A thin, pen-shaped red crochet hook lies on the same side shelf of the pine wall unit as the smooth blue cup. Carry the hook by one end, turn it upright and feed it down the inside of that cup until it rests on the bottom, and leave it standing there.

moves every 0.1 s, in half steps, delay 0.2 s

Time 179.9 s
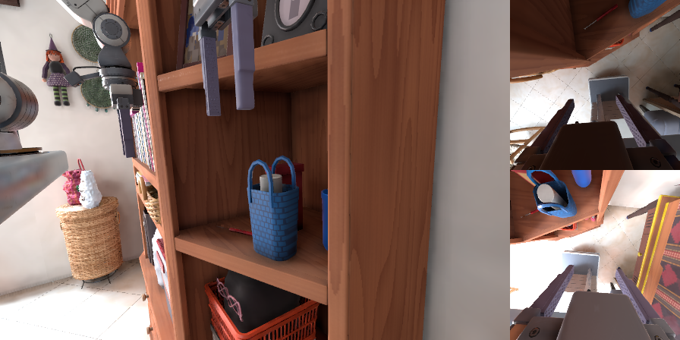C509 R491493323500600500552500414080e435397288 L427509385500600500551500414080e377397361

hold
R500502500 L500502500
R500510500e500510500 L500510500e500510500
R500522500e500522500 L500522500e500522500
R500534500e500536500 L500534500e498536499
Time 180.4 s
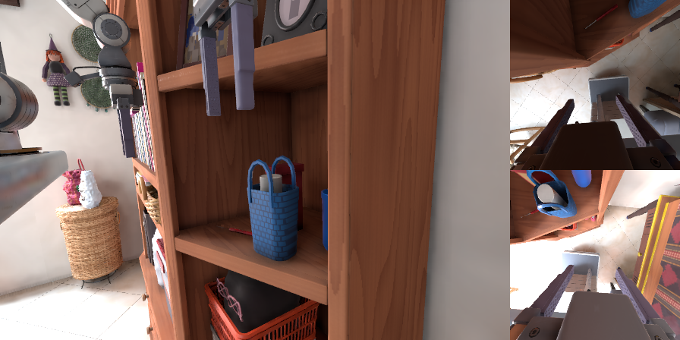C509 R491493323500600500552500414080e435397288 L427510385500600500551500414080e378397361

R500544500e500546500 L500544500e498546499
R500556500e500552500 L500556500e502552501
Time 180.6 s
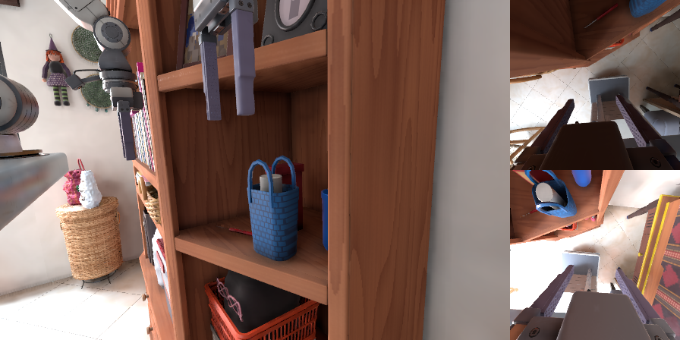C509 R491496323500600500551500414080e435400288 L427512385500600500551500414080e378399361

R500566500e505556503 L500566500e509554504
R500566500e505556503 L500568500e510554505
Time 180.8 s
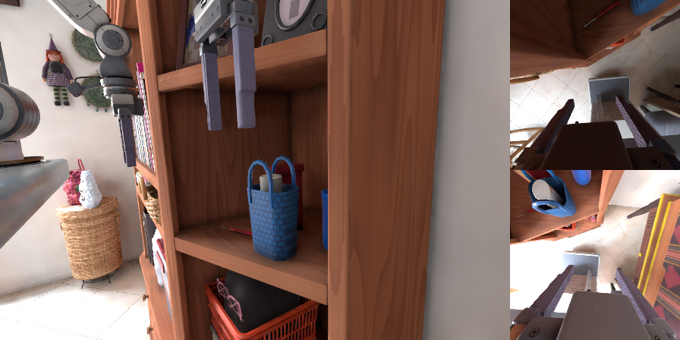C509 R491501323500600500551500414080e435404288 L427518385500600500551500414080e378404361

R500562500e502554501 L500562500e505554503
R500556500e500554500 L500556500e500554500
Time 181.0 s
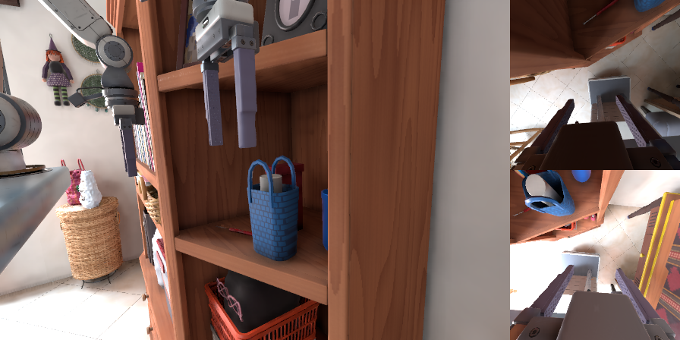C509 R491506323500600500551500414080e436409288 L427522385500600500551500414080e379408362

R500552500e498554499 L500550500e498554499
R500552500e500554500 L500552500e498554499
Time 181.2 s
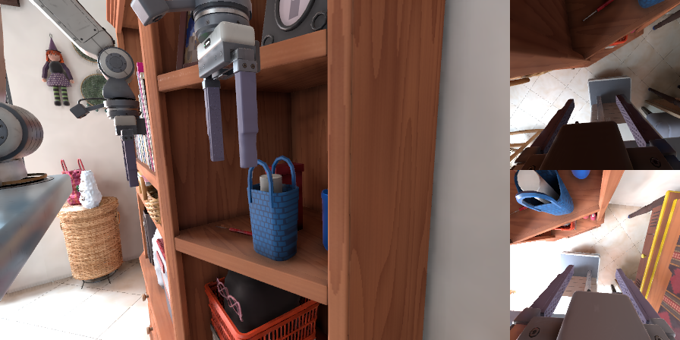C509 R491512323500600500551500414080e436413288 L427528385500600500551500414080e379413362

R500554500e500554500 L500554500e500554500
R500554500e500554500 L500554500e500554500
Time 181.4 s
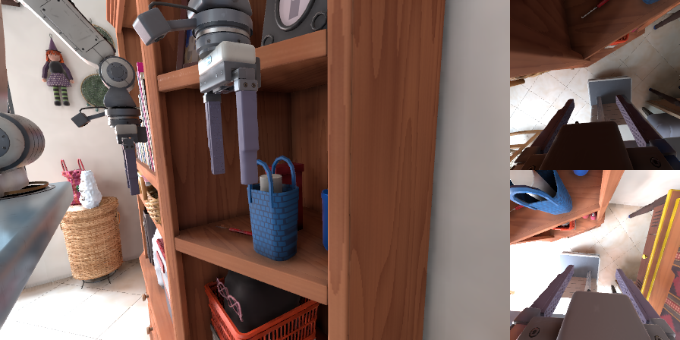C509 R491515323500600500551500414080e436418288 L427532385500600500551500414080e379417362

R500556500e500554500 L500554500e500554500
R500552500e498554499 L500552500e498554499
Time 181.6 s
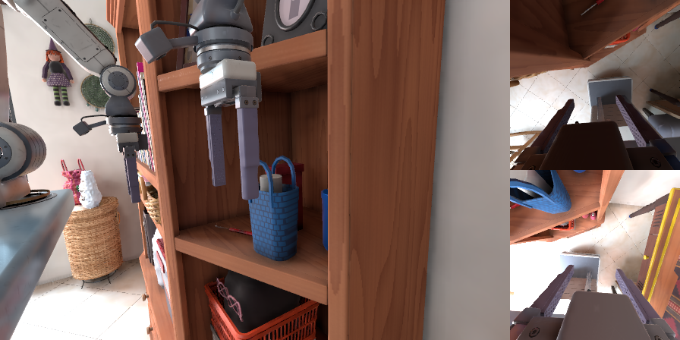C509 R491521323500600500551500414080e436422288 L427537385500600500551500414080e379422362

R500554500e500554500 L500554500e498554501
R500550500e498554499 L500552500e498554499
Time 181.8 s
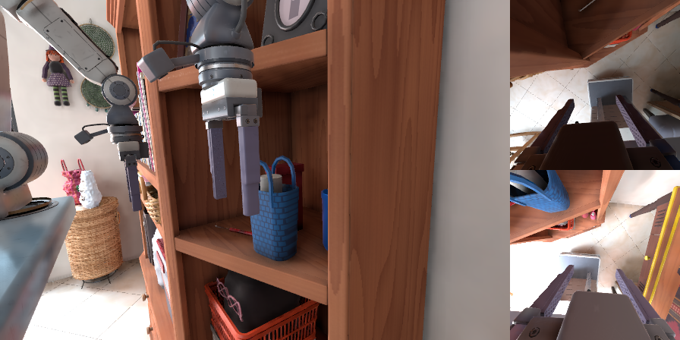C509 R491524323500600500551500414080e436427288 L427541385500600500551500414080e379426362

R500552500e498554499 L500552500e498554499
R500552500e498554499 L500552500e498554499
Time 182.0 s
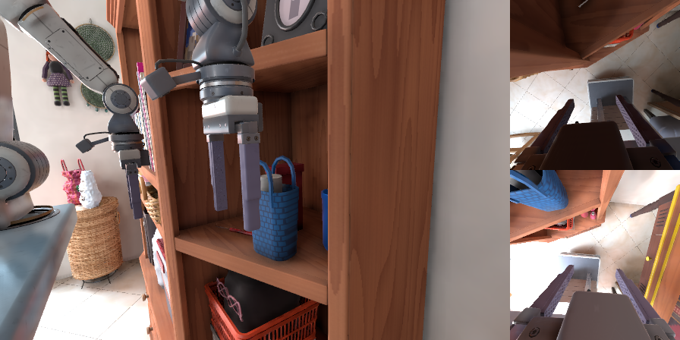C509 R491529323500600500551500414080e436431288 L427545385500600500551500414080e379431362

R498556501e500554500 L500556500e500554500
R500554500e500554500 L500554500e500554500
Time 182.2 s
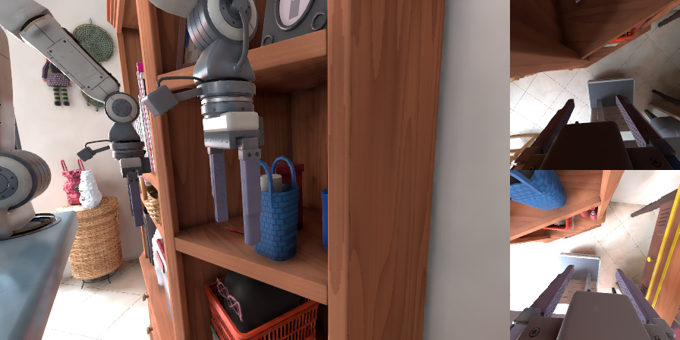C509 R491533323500600500551500414080e436436288 L427549385500600500551500414080e379435362

R500554500e500554500 L500554500e500554500
R500552500e500554500 L500552500e498554499
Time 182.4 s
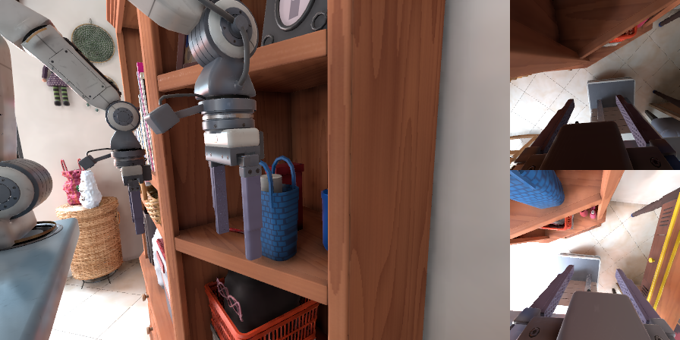C509 R491538323500600500551500414080e436440288 L427554385500600500551500414080e379440362

R500554500e500554500 L500554500e498554501
R500552500e498554499 L500552500e498554499
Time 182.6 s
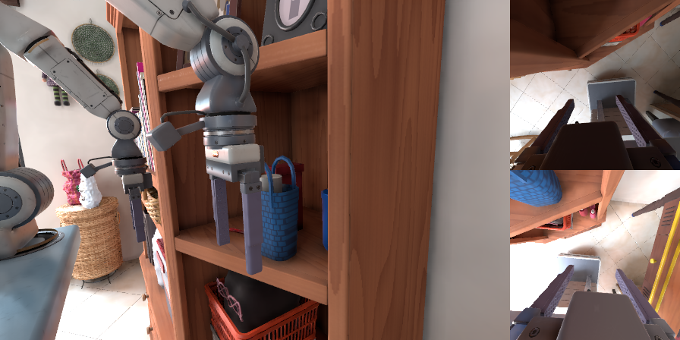C509 R491542323500600500551500414080e436445288 L427558385500600500551500414080e379444362

R500546500e497554497 L500546500e493554496
R500538500e494550495 L500536500e488550495
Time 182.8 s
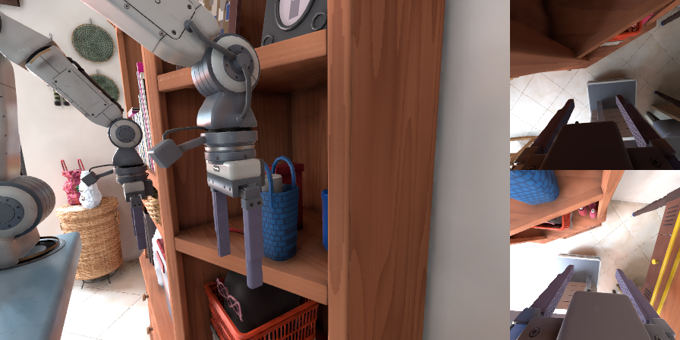C509 R491546323500600500551500414080e436449288 L427563385500600500551500414080e379449362

R500524500e495536497 L500524500e491536496
hold
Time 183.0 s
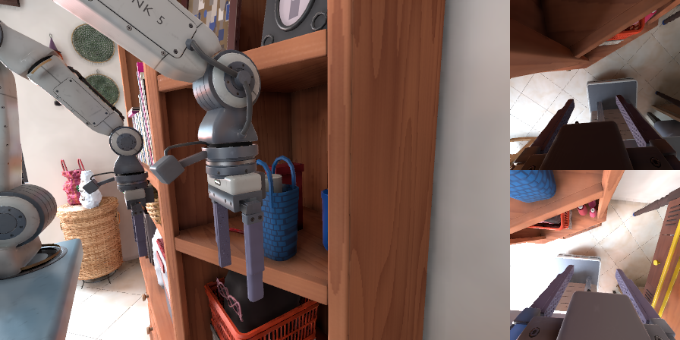C509 R491550323500600500551500414080e435454288 L427566385500600500551500414080e378453361

hold
hold
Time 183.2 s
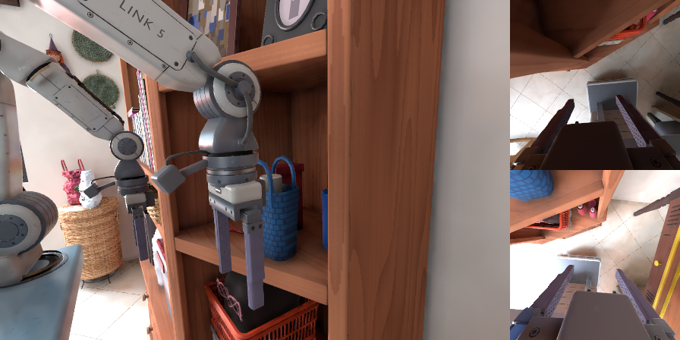C509 R491551323500600500551500414080e435456288 L427568385500600500551500414080e377455361

R491506528500480500486
R483510557500460500472
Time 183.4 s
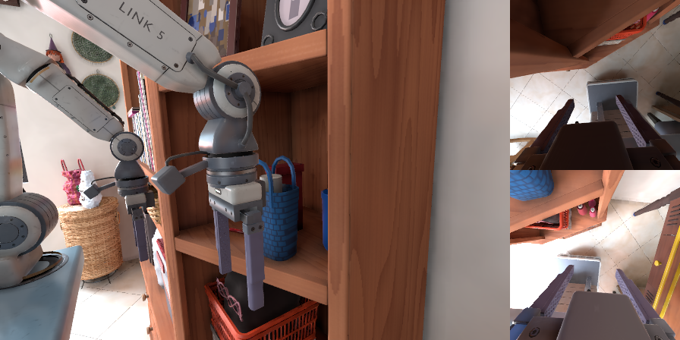C509 R491551323500600500551500414080e435456288 L427568385500600500551500414080e377455361

R476514588499438498500
R471516607499426498485
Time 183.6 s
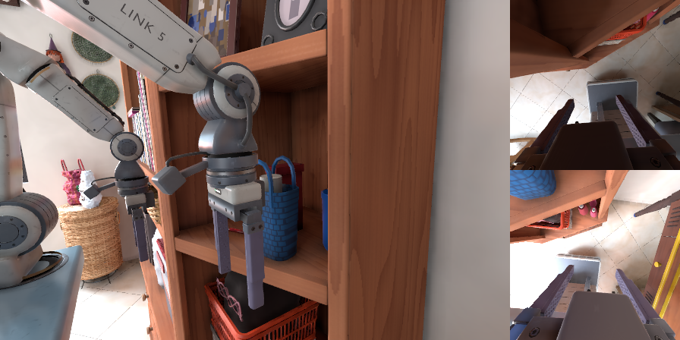C509 R490552327500600500559500419053e436456289 L427568385500600500551500414080e377455361

R464518619499418498500
R462518628499414498486
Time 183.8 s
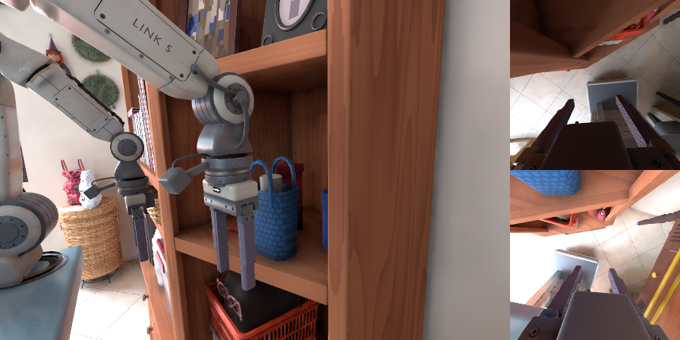C509 R488553335501600499574499432038e438457292 L427568385500600500551500414080e377455361

R459520631501412496500
R459520631501410496500
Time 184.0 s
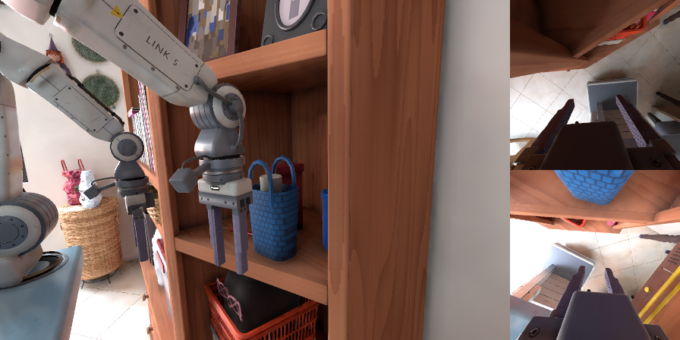C509 R485555345501600499588498452024e440458297 L427568385500600500551500414080e377455361

R459520629501410496500
R459520629500410494500
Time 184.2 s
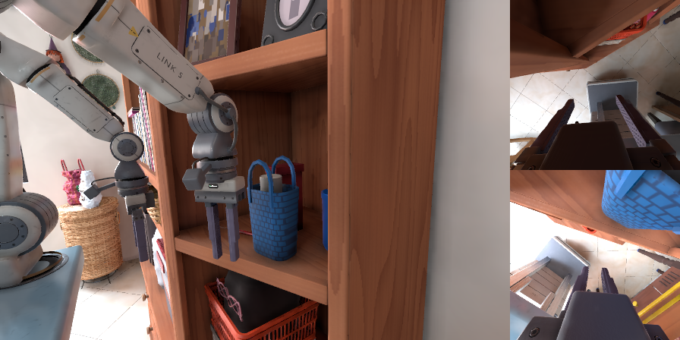C509 R481556356503600500597497476024e441459303 L427568385500600500551500414080e377455361

R461518630500410494500
R463518630500410492500
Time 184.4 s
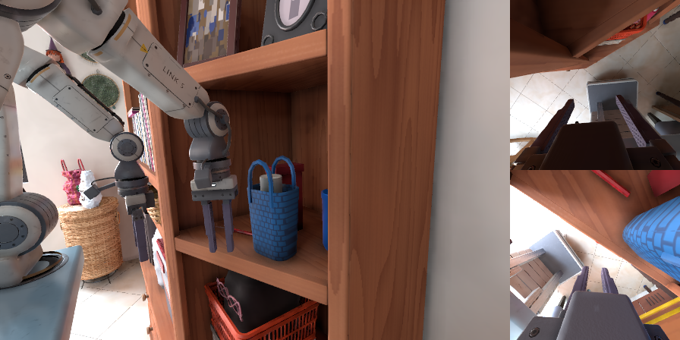C509 R478558367504600500600496501024e442461309 L427568385500600500551500414080e377455361

R469516628500410492500
R474512624500410492500
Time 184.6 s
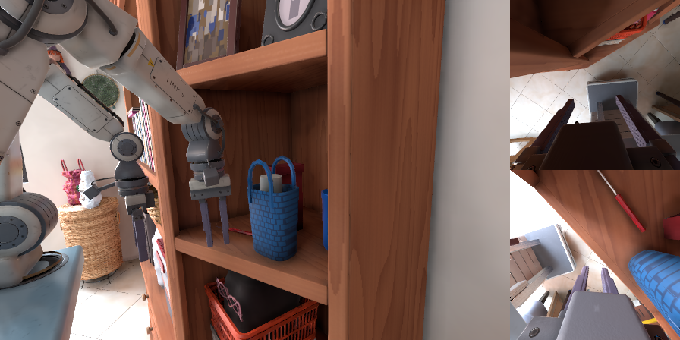C509 R475559377506600501596494527024e443464316 L427568385500600500551500414080e377455361

R485506619500410492500
R493500612499410490500
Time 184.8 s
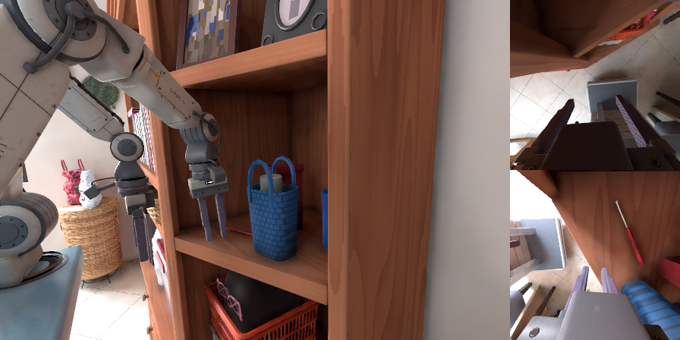C509 R472560388508600503586492551024e443468323 L427568385500600500551500414080e377455361

R497490603499414490500
R495480595500420487500
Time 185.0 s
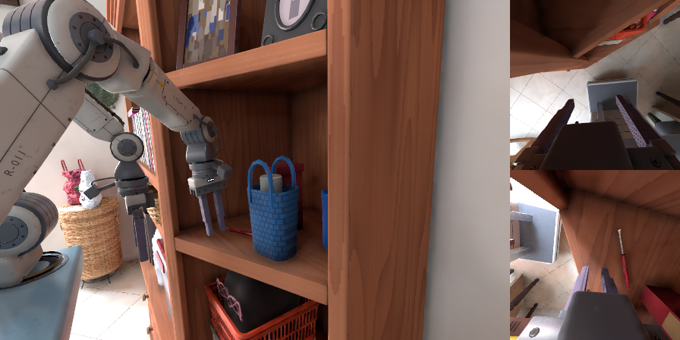C509 R471561397510599504570490571024e443472329 L427568385500600500551500414080e377455361

R488470581500430487500
R484468565499444488500
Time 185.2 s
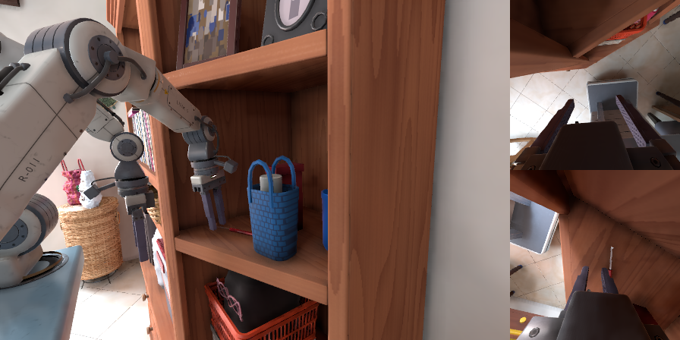C509 R471559405512599507551488585024e443475334 L427568385500600500551500414080e377455361

R485476542500464492500
hold
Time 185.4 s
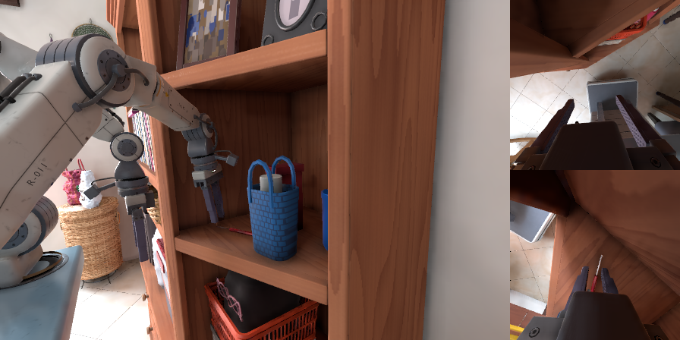C509 R470557411514599509534487593024e442477337 L427568385500600500551500414080e377455361

hold
R501498502500498500500
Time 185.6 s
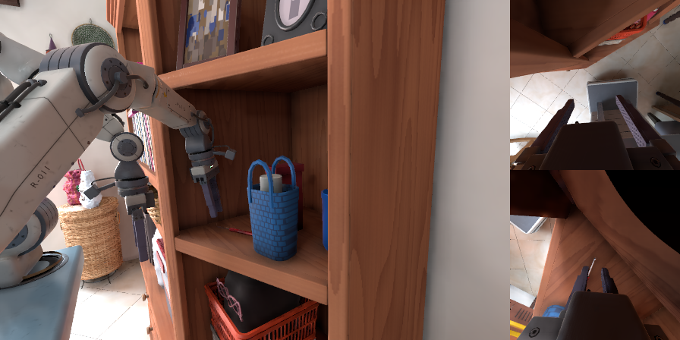C509 R469555414515598509527487595024e441478338 L427568385500600500551500414080e377455361

hold
hold
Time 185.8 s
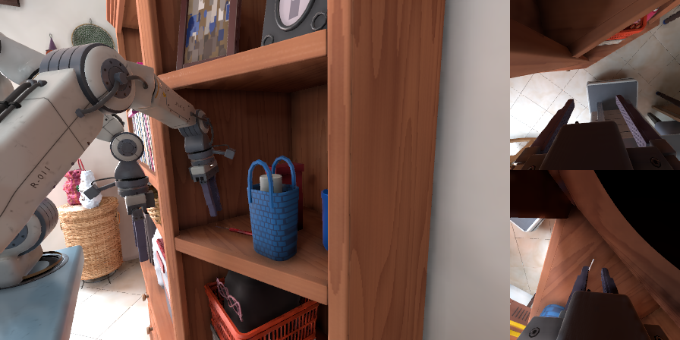C509 R469555414515598510526487596024e441478338 L427568385500600500551500414080e377455361

R500500500
R498512501
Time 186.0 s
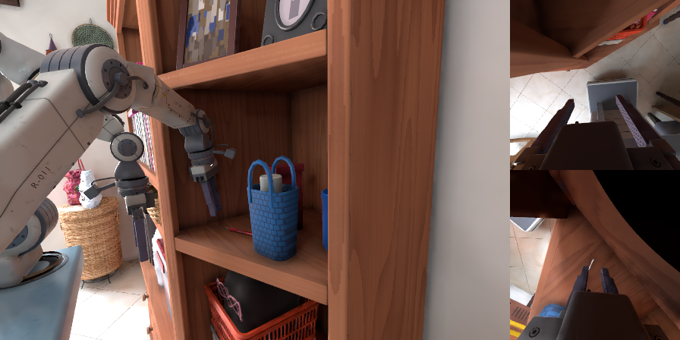C509 R469555414515598510526487596024e441479338 L427568385500600500551500414080e377455361

R498532499
R498548499
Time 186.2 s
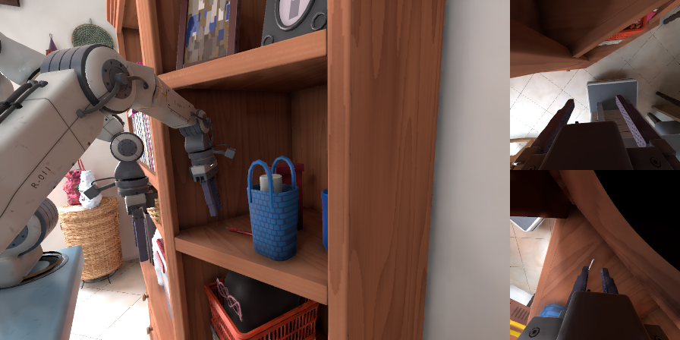C509 R469555414515598510526487596024e441479338 L427568385500600500551500414080e377455361

R498554499
R500546500
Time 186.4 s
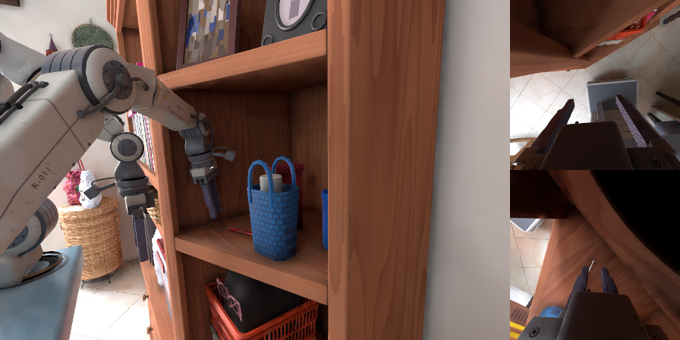C509 R469559414515598510526487596024e441479339 L427568385500600500551500414080e377455361

R500538500
R500526500
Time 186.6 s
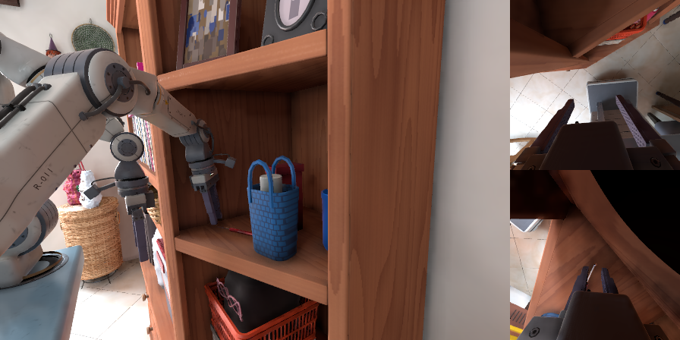C509 R468563414515598509526487596024e442480340 L427568385500600500551500414080e377455361

hold
R500508500
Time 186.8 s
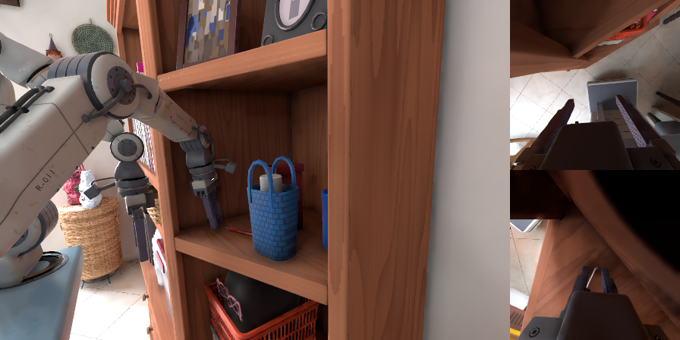C509 R468566414515598509526487596024e442481340 L427568385500600500551500414080e377455361

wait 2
R500508500500500500476
hold
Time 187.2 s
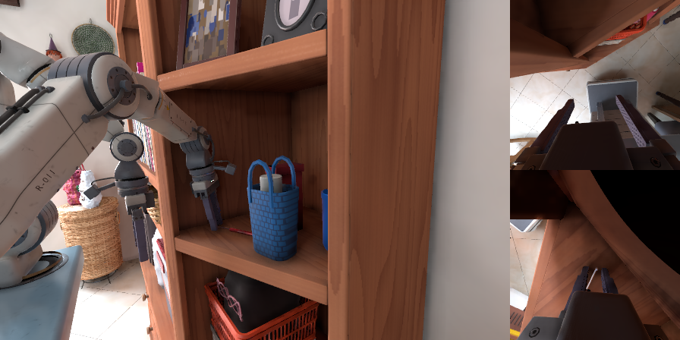C509 R468566414515598510526487596024e442481340 L427568385500600500551500414080e377455361

hold
L500500500
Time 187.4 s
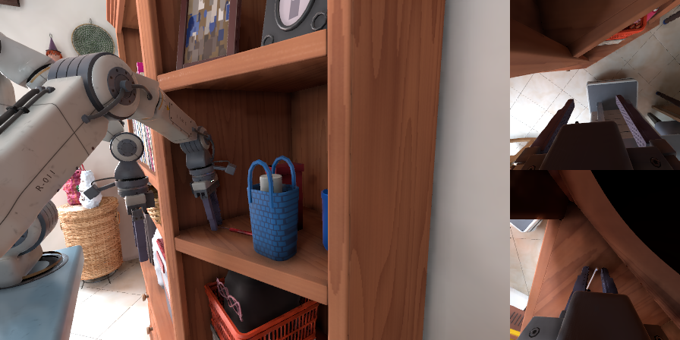C509 R468566414515598509526487596009e442481340 L427568385500600500551500414080e377455361

R501496502
R501476502
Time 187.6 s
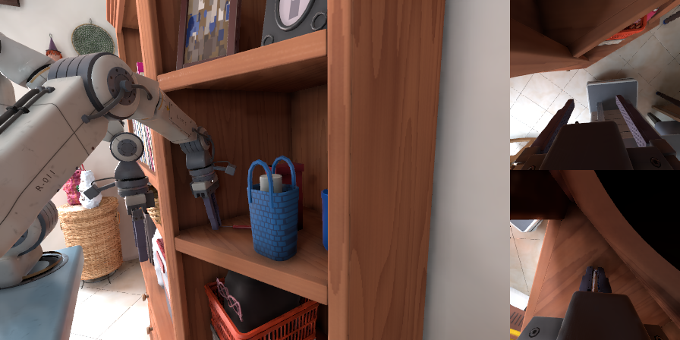C509 R468566414515599509526487596009e442481340 L427568385500600500551500414080e377455361

R500454492507506504500
R497436474517516509500
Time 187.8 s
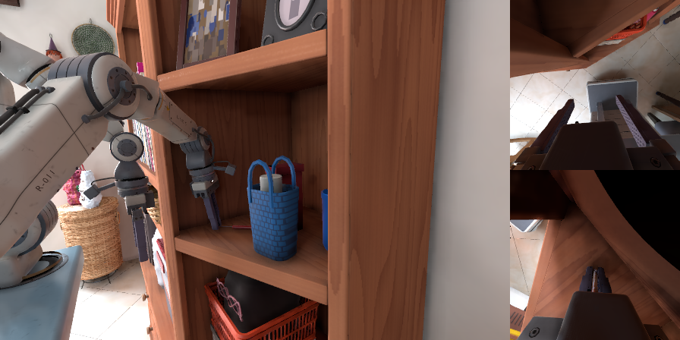C509 R468566414515599509526487596009e442481340 L427568385500600500551500414080e377456361

R496442464522520512500
R496462472
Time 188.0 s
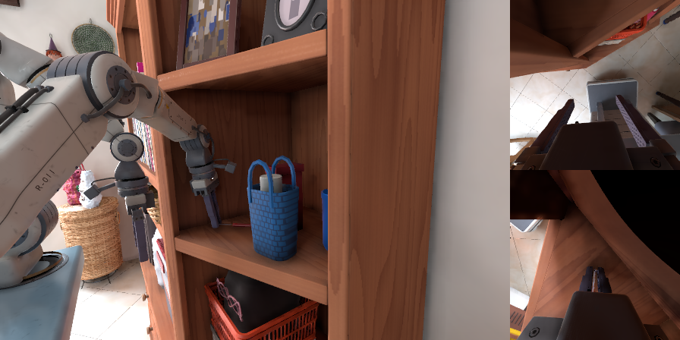C509 R468562414514598511527486595009e442477337 L427568385500600500551500414080e377455361

hold
hold
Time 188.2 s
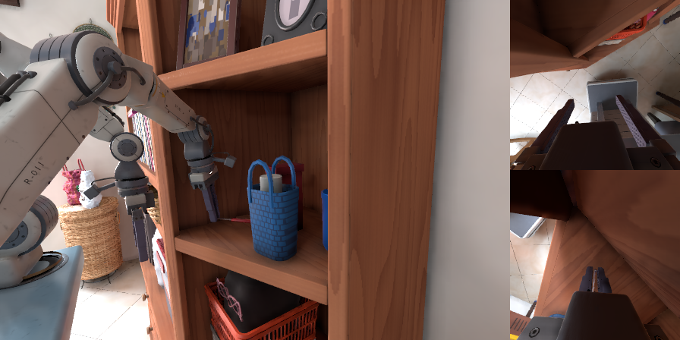C509 R468557410511598517534480592009e441472331 L427568385500600500551500414080e377455361

hold
hold
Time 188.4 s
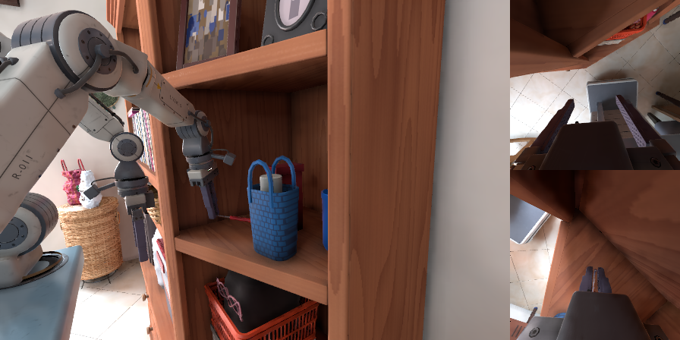C509 R468556409510598519535479591009e441472330 L427568385500600500551500414080e377455361

R494476502518504499500
R487448504537508498500
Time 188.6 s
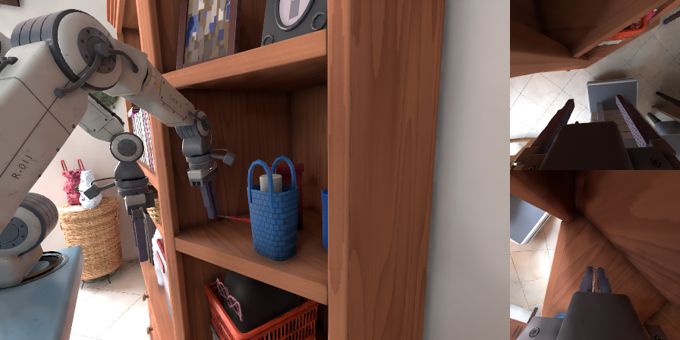C509 R468556409510598519535479591009e441472330 L427568385500600500551500414080e377455361

R483412505555514494500
R484390503561516495500
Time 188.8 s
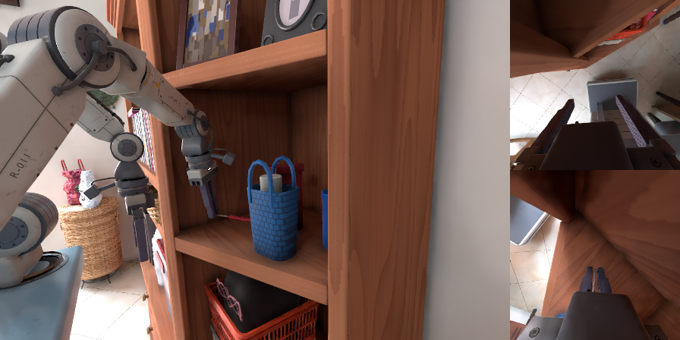C509 R467553410511596526537472588009e440469326 L427568385500600500551500414080e377455361

R490376501563518496500
R496366495562518498500
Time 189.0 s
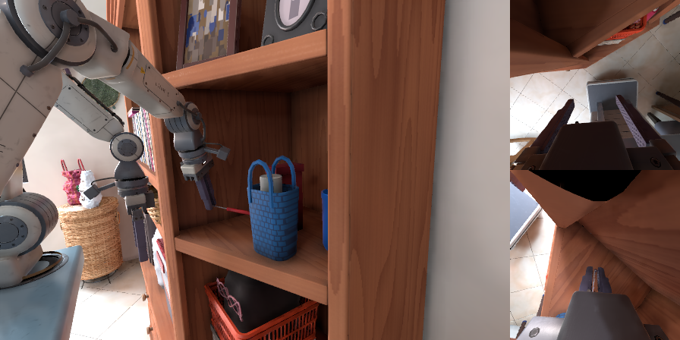C509 R466544410514590541540456581009e437463317 L427568385500600500551500414080e377455361

R505364488559520501500
R515364479555522503500
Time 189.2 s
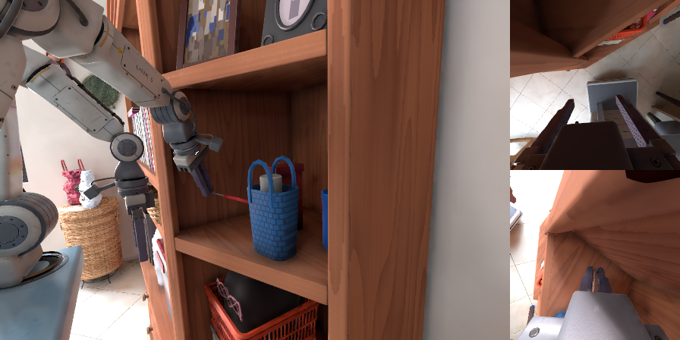C509 R465534410517581556544442569009e434459307 L427568385500600500551500414080e377455361

R527372465553526503500
R541380455550530506500
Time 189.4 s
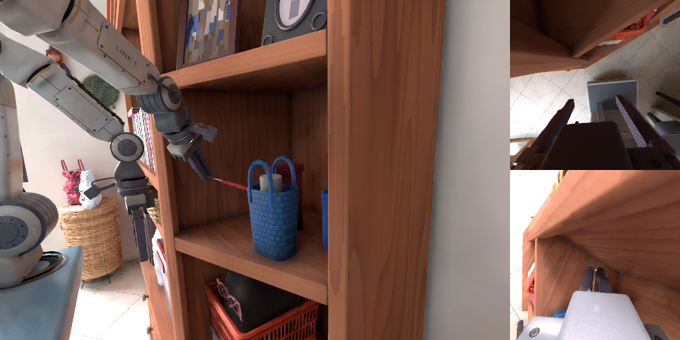C509 R466522409520571568548433556009e432457298 L427568385500600500551500414080e377455361

R558394443548534509500
R575408434547538511500
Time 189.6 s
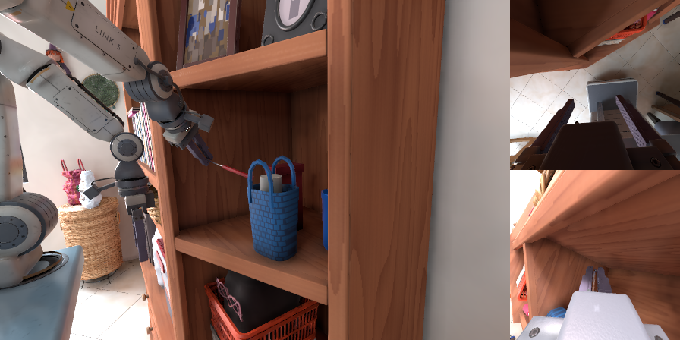C509 R469512405525561575553426542009e429456290 L427568385500600500551500414080e377455361

R590424430544542514500
R602438428542546517500
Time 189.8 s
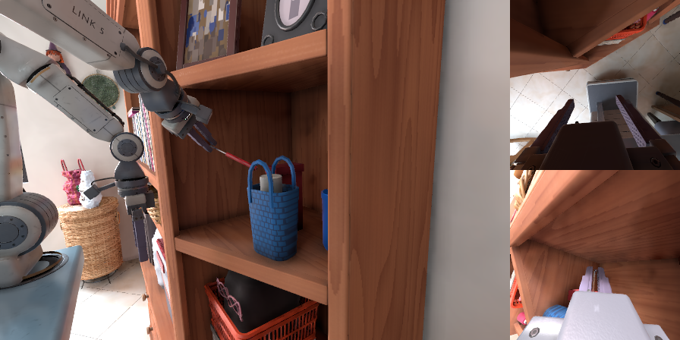C509 R474504400531551580559423526009e427455283 L427568385500600500551500414080e377455361

R611454430542548521500
R617466430541550526500
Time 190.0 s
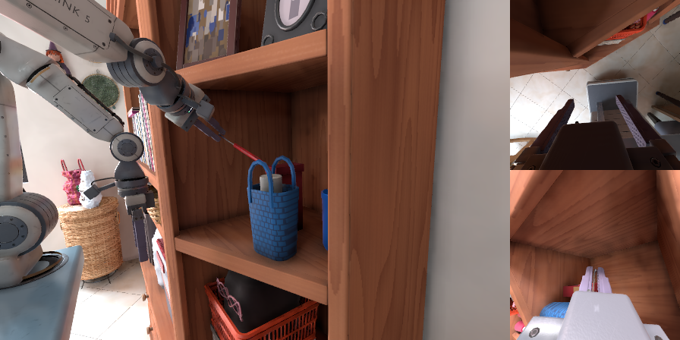C509 R482498395539543582565424508009e425456278 L427568385500600500551500414080e377455361

R620480427541552532500
R624490426542552536500
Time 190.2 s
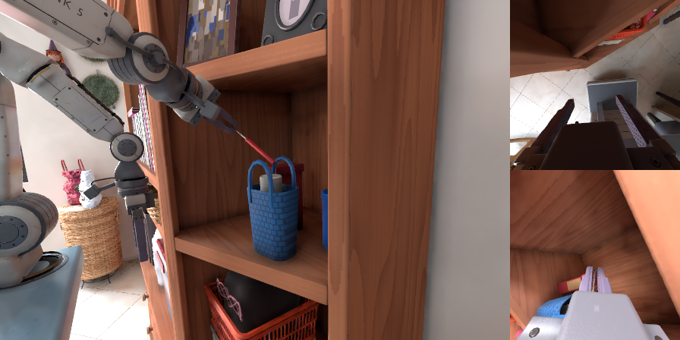C509 R491495389548536580570429490009e424456277 L427568385500600500551500414080e377455361

R623500422543554540500
R621508423543552541500
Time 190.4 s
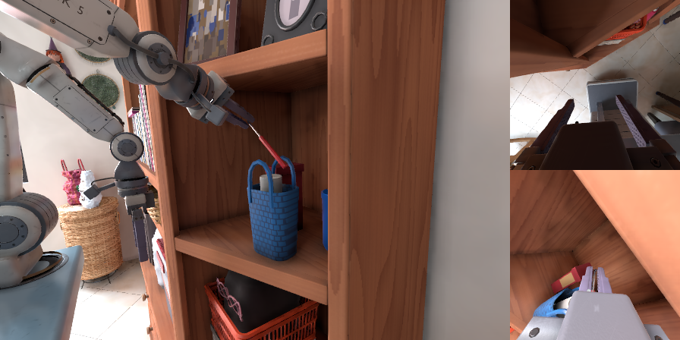C509 R501494383556532576574439472009e423456277 L427568385500600500551500414080e377455361

R615512424543550541500
R606516429542546538500
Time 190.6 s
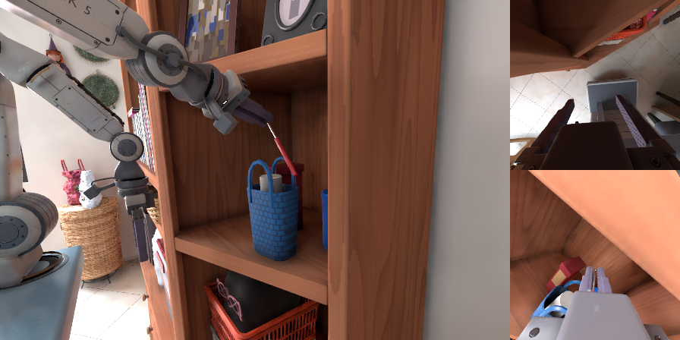C509 R511494377564530571574452454009e424456279 L427568385500600500551500414080e377455361

R592516437539540532500
R576514446533534528500
